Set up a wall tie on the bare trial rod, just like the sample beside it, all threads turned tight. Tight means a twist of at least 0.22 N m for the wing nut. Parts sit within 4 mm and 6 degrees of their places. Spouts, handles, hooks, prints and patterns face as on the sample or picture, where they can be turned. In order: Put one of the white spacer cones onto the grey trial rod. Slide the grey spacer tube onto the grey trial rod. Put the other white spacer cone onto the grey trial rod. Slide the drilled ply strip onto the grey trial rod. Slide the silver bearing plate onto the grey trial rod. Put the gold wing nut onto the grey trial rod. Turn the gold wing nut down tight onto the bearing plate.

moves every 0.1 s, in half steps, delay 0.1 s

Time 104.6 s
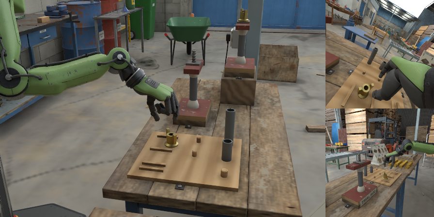C522 R502605494517598509594486470026t515518625i515575626m506544574r490540566e403568467

R505518505500498500500
R507536511500494500500
R510554515500490500500
R512560515500490500500
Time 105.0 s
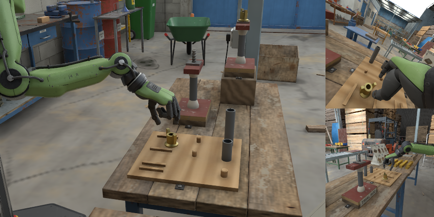C522 R503610495517598510595486472026t515518625i515575626m506544574r490540566e403568469

R512556515500490500500
R509544511500492500500
R507534509500494500500
R505526507500496500500
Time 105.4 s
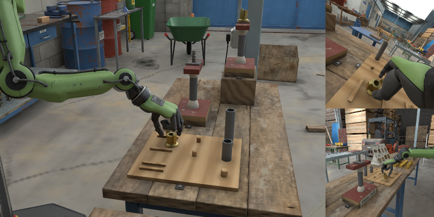C522 R506622498516598510597486479026t515518625i515575626m506544574r490540566e404571475

hold
R500504502
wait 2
Rt500508500i500494500
hold
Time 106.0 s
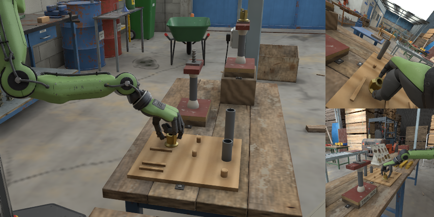C522 R506624499516598511597486480026t515518625i515575626m506544574r490540566e404571476

Rt500507500i500494500
Rt500506500i500494500
Rt500506500i500494500
Rt500502499i500498499
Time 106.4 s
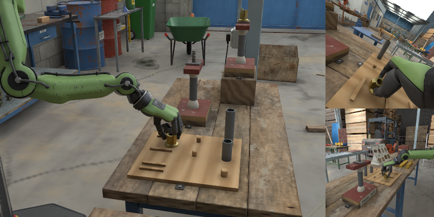C522 R506624499516598511597486480014t515527625i515568626m506544574r490540566e404571476

Rt501509497i501491497m500500499r500500499
Rt502516495i502484495m500500497r500500497
R502496500t502521493i503479493
R500480500500502500500i503480494m500500497r500500497
